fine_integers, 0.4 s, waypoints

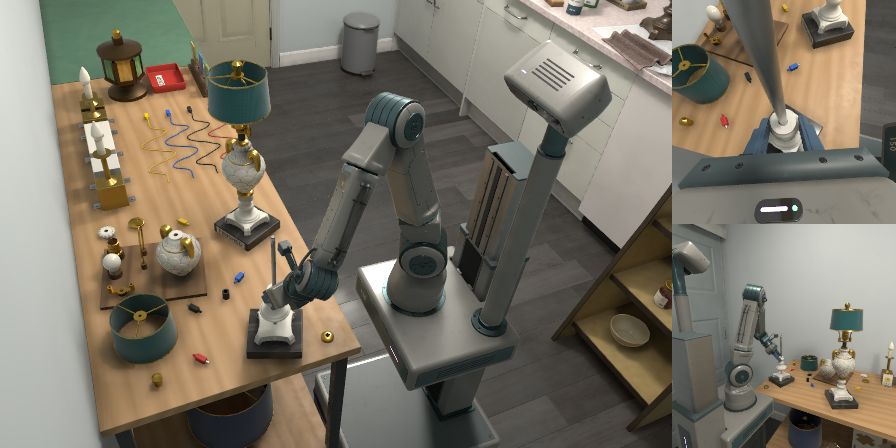R 428 -13 169, 22 -60 -77, -94 -34 0, 40. Base. Camera 659 859 1204, -29 -68 -67, -94 35 5
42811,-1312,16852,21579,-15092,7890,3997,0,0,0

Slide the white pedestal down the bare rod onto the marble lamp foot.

42882,-1299,12432,21588,-15105,7884,2998,-23,0,-1
